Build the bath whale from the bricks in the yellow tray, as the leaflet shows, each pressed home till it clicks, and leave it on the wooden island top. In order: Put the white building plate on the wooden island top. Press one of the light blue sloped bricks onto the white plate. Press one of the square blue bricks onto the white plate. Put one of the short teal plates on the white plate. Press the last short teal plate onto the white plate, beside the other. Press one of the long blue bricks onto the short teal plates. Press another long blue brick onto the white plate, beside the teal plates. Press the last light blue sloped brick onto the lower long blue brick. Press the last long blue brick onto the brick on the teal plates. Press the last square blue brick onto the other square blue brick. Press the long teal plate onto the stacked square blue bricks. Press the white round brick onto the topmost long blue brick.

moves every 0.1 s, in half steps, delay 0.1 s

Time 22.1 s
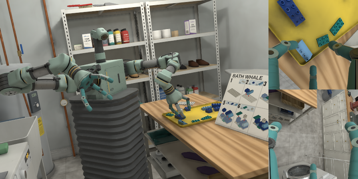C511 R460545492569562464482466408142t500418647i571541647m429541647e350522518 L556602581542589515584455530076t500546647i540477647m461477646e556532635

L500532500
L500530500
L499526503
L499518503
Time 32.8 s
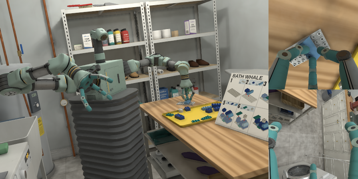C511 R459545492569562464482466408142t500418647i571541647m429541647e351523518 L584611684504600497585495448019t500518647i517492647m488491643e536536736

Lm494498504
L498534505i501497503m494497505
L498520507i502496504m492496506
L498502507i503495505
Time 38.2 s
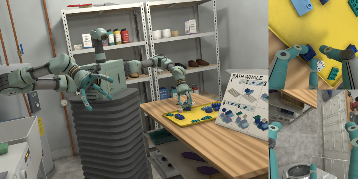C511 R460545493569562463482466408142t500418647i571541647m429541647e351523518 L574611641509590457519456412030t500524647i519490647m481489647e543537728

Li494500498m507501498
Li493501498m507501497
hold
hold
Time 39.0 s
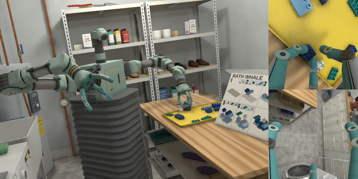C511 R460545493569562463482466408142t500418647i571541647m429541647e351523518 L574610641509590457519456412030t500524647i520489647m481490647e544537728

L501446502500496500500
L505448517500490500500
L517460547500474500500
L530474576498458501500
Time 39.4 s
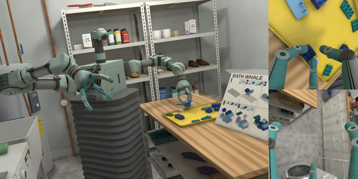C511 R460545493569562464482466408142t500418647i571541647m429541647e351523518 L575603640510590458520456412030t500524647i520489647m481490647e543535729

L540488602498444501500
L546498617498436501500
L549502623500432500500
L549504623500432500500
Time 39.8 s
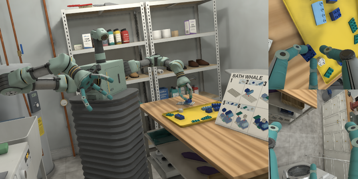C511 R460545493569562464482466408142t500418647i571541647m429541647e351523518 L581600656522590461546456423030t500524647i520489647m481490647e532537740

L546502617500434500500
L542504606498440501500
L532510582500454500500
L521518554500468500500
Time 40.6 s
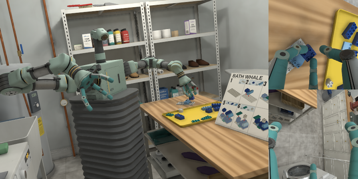C511 R460545493569562463482466408142t500418647i571541647m429541647e351523518 L592603680536590474575456452030t500524647i520489647m481490647e524540746

L496500501500500500500
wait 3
L497498499
hold
hold
L497510499502500499500
L495522498504502499500
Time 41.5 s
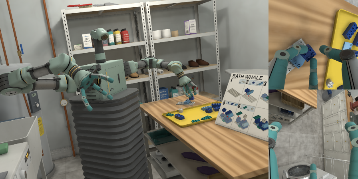C511 R460545493569562463482466408142t500418647i571541647m429541647e351523518 L591603680536590474576456452030t500524647i520489647m481490647e523540746

L495532498
L494532500
L494526502501500497500
L495518504
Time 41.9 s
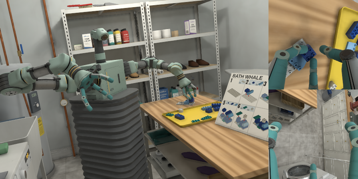C511 R460545493569562463482466408142t500418647i571541647m429541647e351523518 L591607680536590476575456450030t500524647i520489647m481490647e524540746

L494510502
hold
hold
L498502501
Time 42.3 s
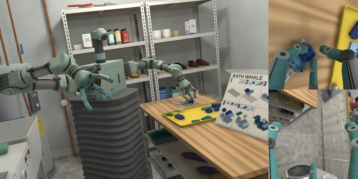C511 R460545493569562463482466408142t500418647i571541647m429541647e351523518 L591609680537590476575456450029t500524647i520490647m481490647e524541746

hold
hold
L498498501
L498494501
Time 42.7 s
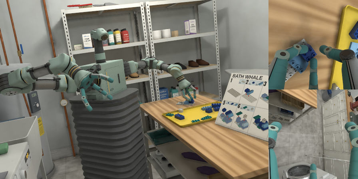C511 R460545493569562463482466408142t500418647i571541647m429541647e351523518 L590610680537590476575456450029t500524647i520490647m481490647e524541746

L499494503500498500500
L499494503500496500500
L499500503
L498504501
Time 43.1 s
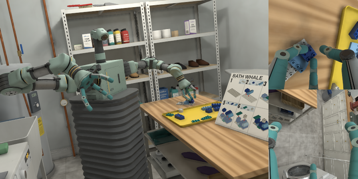C511 R460545493569562463482466408142t500418647i571541647m429541647e351523518 L591609680537590476575456451029t500524647i520490647m481490647e524541746

hold
hold
hold
L498506501
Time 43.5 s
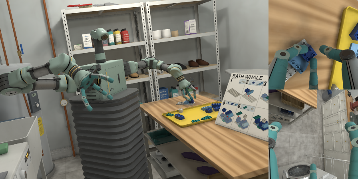C511 R460545493569562463482466408142t500418647i571541647m429541647e351523518 L591610680537590477576456452029t500524647i520490647m481490647e524541746

L500512500
L500518500
L500520500i497499499m501499500
L498520501i495498500m502497501
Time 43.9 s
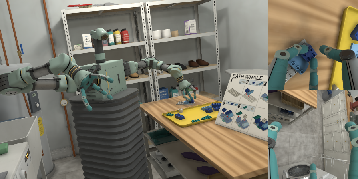C511 R460545493569562463482466408142t500418647i571541647m429541647e351523518 L591610680538590477575456452029t500524647i520491647m481491646e524541746

L498518501499498503500i494495500m502494502
Li492493501m503492502
Li491491500m504490502
L498510501i490492500m505490501
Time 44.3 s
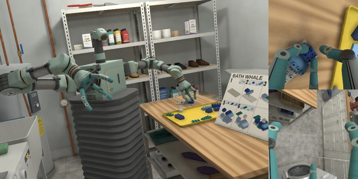C511 R460545493569562463482466408142t500418647i571541647m429541647e351523518 L591611680538590476576456452029t500524647i520491647m481491647e525541746

L498506501
L496500501
L494496502
L494496502500500500500
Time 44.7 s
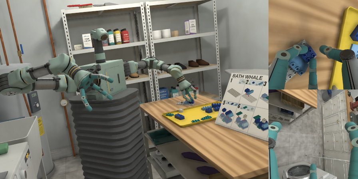C511 R460545493569562464482466408142t500418647i571541647m429541647e351523518 L591611680538590477576456452031t500524647i519488648m481487648e525541746

hold
Li500505497m502506497
Li503509497m501510496
Li506511497m501513496
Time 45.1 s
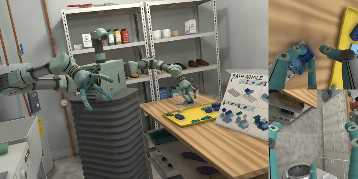C511 R460545493569562463482466408142t500418647i571541647m429541647e351523518 L591610680537590477576456452033t500524647i518485648m480485649e524541746

Li503510496m503511495
Li499500500m502500500
Li503491501m495491502
Li503489502m493489503
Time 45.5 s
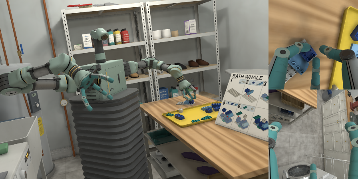C511 R460545493569562463482466408142t500418647i571541647m429541647e351523518 L591610681537590477576456452027t500524647i522497644m482498644e524541746

hold
Lm497496501
Lm499498500
hold
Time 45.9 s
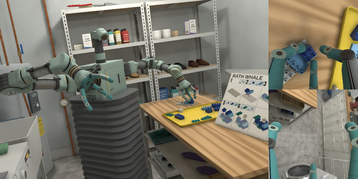C511 R460545493569562463482466408142t500418647i571541647m429541647e351523518 L591610681537590477576456452038t500524647i525486646m476486647e524541746

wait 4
L494480496500498500500t500510500i505497500m495497500
L486464486500490500500
L463456461500472500500
L439464434501452502500
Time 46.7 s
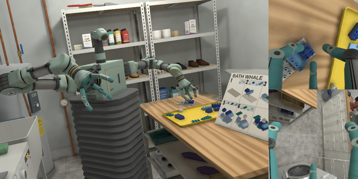C511 R460545493569562463482466408142t500418647i571541647m429541647e351523518 L590607679538590477577456454050t500533647i529484646m472484647e524541746

L424476405501434502500
L421486387501422502500
L427494374500416500500e636478360
L435496369500414500500
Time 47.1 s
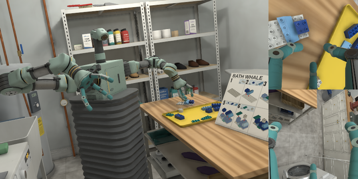C511 R460545493569562463482466408142t500418647i571541647m429541647e351523518 L579604666542590492589457483052t500534647i530483646m471483647e533539739

L432498372500416500500
L422500378500420500500
L405502391500426500500
L393506405498428501500e563500305
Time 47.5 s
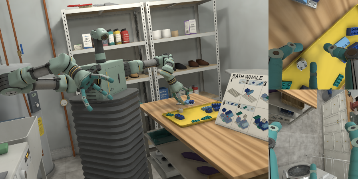C511 R460545492569563464482466408142t500418647i571541647m429541647e351523518 L568603646542590511587457523052t500534647i530483646m471483647e554536711

L389508419499432503500e541494316
L390512434499436503500e525494335
L408510452501448502500
L429508468500460500500
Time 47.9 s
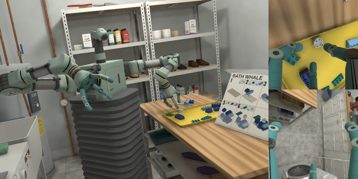C511 R460545492569562464482466408142t500418647i571541647m429541647e351523518 L551605633535591525573458553052t500534647i530483646m471483647e563536681

L457504483500476500500e499510444
Re503500497 Le500502474
hold
hold
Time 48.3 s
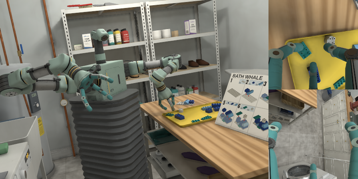C511 R460545492569562463482466408142t500418647i571541647m429541647e351524518 L544606629531590530565457562052t500534647i530483646m471483647e564537669

hold
L499502503
L499508503
L499520503
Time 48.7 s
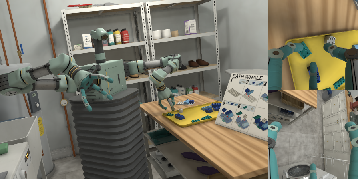C511 R460545492569562464482466408142t500418647i571541647m429541647e351523518 L544606629531590530565457563052t500534647i530483646m471483647e564537668

L499530503
L499534503
L499532503
L499530503
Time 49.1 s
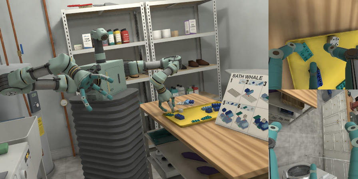C511 R460545492569562464482466408142t500418647i571541647m429541647e351523518 L544610629531590530565457562052t500534647i530483646m471483647e564539668

L499522503
L499514503
hold
hold
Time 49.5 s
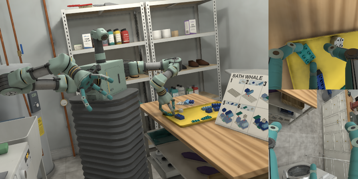C511 R460545492569562464482466408142t500418647i571541647m429541647e351523518 L544614629531590530565457563052t500534647i530483646m471483647e564542668

hold
L499500503
hold
L500500504
hold
hold
L501500504
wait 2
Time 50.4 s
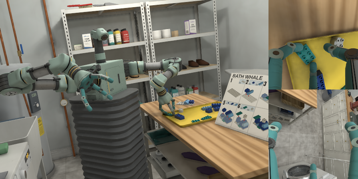C511 R460545492569562464482466408142t500418647i571541647m429541647e351523518 L544614629531590529565457562052t500534647i530483646m471483647e564542668

L499500503
Li495503500m505503500
hold
hold
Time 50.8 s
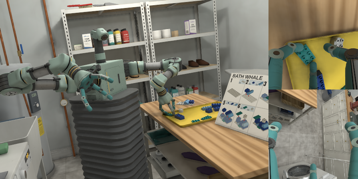C511 R460545492569562464482466408142t500418647i571541647m429541647e351523518 L544614630531590529565457563049t500534647i528484646m473484647e564542668

Li496501500
Li494501500m505501500
Li492501499m507502499
Li490502498m509502498
Li489502497m510502497
Li487501496m512502496
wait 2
L499494503
L499488503
L499470503
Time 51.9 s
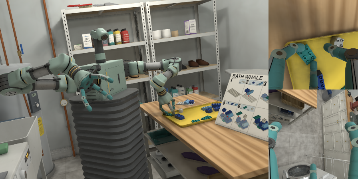C511 R460545492569562464482466408142t500418647i571541647m429541647e351523518 L544613630531590530565457562047t500534647i526486648m473486648e564542668

L501456504
L509446505498504501500
L520446512500512500500
L550460523500528500500
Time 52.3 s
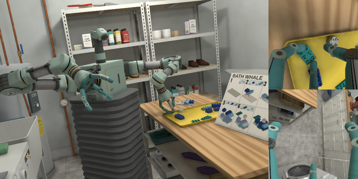C511 R460545492569562464482466408142t500418647i571541647m429541647e351523518 L544608630531591529566458562047t500534647i526486648m473486648e564538669

L580476539500546500500
L603490560500560500500
L612496576500566500500
L604500594500568500500
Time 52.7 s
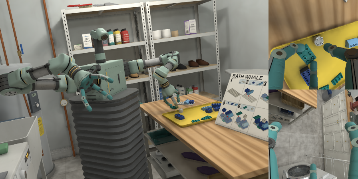C511 R460545492569562464482466408142t500418647i571541647m429541647e351523518 L554603634536591522577458548047t500534647i526486648m473486648e563531682

L594500607499568498500
L576500621499568498500
L558500630499570498500
L536500639499572498500
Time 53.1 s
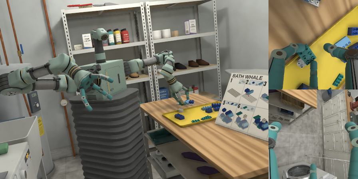C511 R460545493569562464482466408142t500418647i571541647m429541647e351523518 L571603649541591508589458517047t500534647i526486648m473486648e554531712

L515500642499576498500
L501502639499580498500
L497502628499580498500
L497510600499566498500
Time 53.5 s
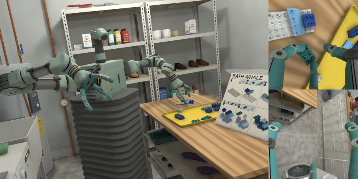C511 R460545493569562464482466408142t500418647i571541647m429541647e351523518 L575603670541591491589458481047t500534647i526486648m473486648e530538742

L499518567501546497500
L501516534501526497500
L499510513502512499500
L500504504
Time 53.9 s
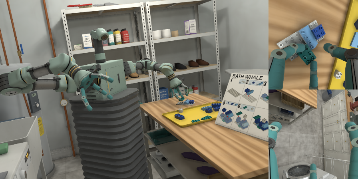C511 R460545493569562463482466408142t500418647i571541647m429541647e351523518 L575605683537590479579457455047t500534647i526486648m473486648e513544752

hold
hold
hold
hold
L497498499
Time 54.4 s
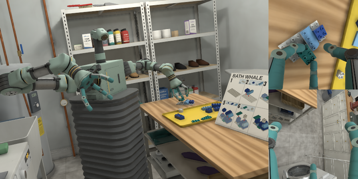C511 R460545493569562463482466408142t500418647i571541647m429541647e351523518 L575606684536591478578458453047t500534647i526486648m473486648e512544753

L497498497
hold
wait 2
L498510501498502501500
L498522501496502501500
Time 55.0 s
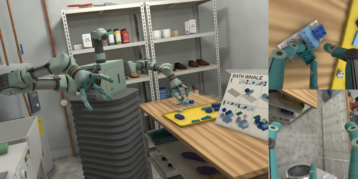C511 R460545493569562463482466408142t500418647i571541647m429541647e351523518 L575606684536591478578458453047t500534647i526486648m473486648e513544753

L498530501
L498532501
L500526500498500501500
L501520497
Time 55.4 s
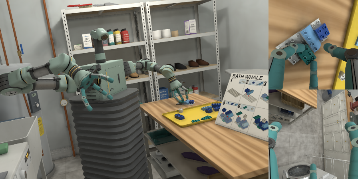C511 R460545493569562463482466408142t500418647i571541647m429541647e351523518 L575610683535591477578458453047t500534647i526486648m473486648e513544753

L501510497
hold
hold
hold
hold
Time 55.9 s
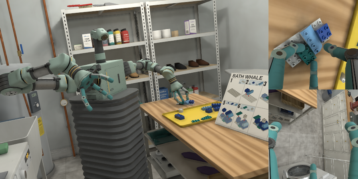C511 R460545493569562463482466408142t500418647i571541647m429541647e351523518 L575612683535591476578458454047t500534647i526486648m473486648e514544752

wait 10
L500506500
L500512500
L500518500
L500522500498500501500i497500499m505499499
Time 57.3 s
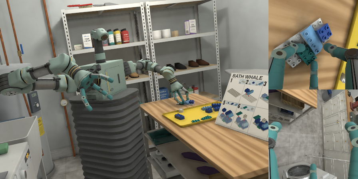C511 R460545493569562463482466408142t500418647i571541647m429541647e351523518 L575613683535590476578457454047t500534647i526486647m473487647e514544752

L502522499496500501500i496499499m508497498
L502518499495500504500i495497499m510496497
L503516501i493495499m512495497
Li490493499m514495497
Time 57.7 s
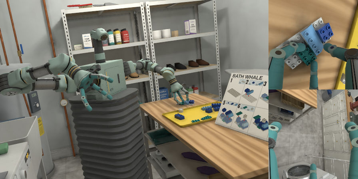C511 R460545493569562464482466408142t500418647i571541647m429541647e351523518 L575614683535590475578457454047t500534647i527488646m473487646e514544752

L501510502500500500500i489493500m516495497
L498504501504500499500
L496498501506500498500
L494494502507500497500
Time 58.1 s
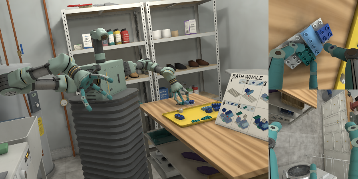C511 R460545493569562463482466408142t500418647i571541647m429541647e351523518 L576614683535590476578457454048t500534647i527485647m473484647e515543752

hold
Li496503499m502504499
Li493506497m503509498
Li492508496m504514497
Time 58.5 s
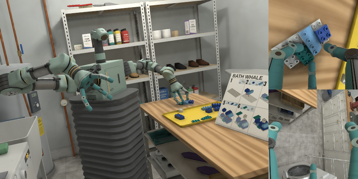C511 R460545493569562463482466408142t500418647i571541647m429541647e351523518 L575613683536591478578458453049t500534647i527484648m474483647e515543752

Li491507496m507513497
Li490505496m510508497
Li489501497m513499497
L498498501
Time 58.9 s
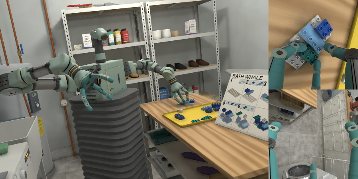C511 R460545493569562463482466408142t500418647i571541647m429541647e351523518 L575613683536591478578458453044t500534647i526489646m472496646e515543752

hold
Li498497500m503489500
Li496495500m503488500
L498502501i494494499m503488499
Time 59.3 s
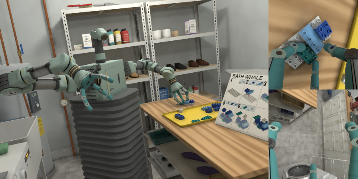C511 R460545493569562463482466408142t500418647i571541647m429541647e351523518 L575613683536591478578458453047t500534647i527486647m473488647e514543752

L497508499i492496499m506490498
L499514498i491499498m509495498
L498520501498500501500i490502497m512500498
L498522501495500504500
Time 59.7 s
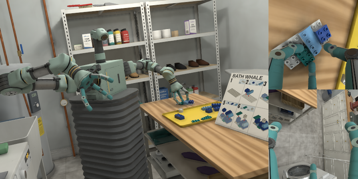C511 R460545493569562464482466408142t500418647i571541647m429541647e351523518 L575613683536590478577457453050t500534647i526483647m473481646e515543752

L501522502491500506500i497504499m503507500
L503522501i495504500m505510500
L504520500494500502500i492503500m504510501
L502512499i489498501m506506501
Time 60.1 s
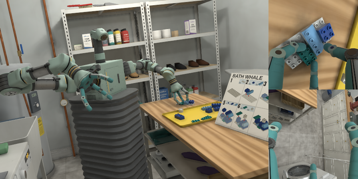C511 R460545493569562463482466408142t500418647i571541647m429541647e351523518 L575615683534591475578458455046t500534647i527490645m472489646e514543752

L500504500501500497500i488493502m510499501
L499498498505500496500i490492502m512493500
L497492499507500495500
L496492500507500497500
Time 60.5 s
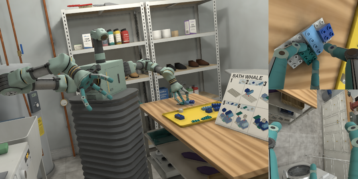C511 R460545493569562463482466408142t500418647i571541647m429541647e351523518 L575614683536590476577457454045t500534647i525488649m473490649e514543752

hold
Li502496498m500493498
Li505495498m497491498
Li505495498m497490498
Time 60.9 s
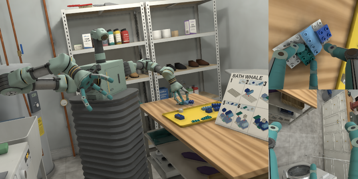C511 R460545493569562463482466408142t500418647i571541647m429541647e351523518 L575613683536591478577458453048t500534647i526484649m473484649e514543752

Li504497498m498494498
Li505498498m495493498
Li503500499m496498499
Lm497502501
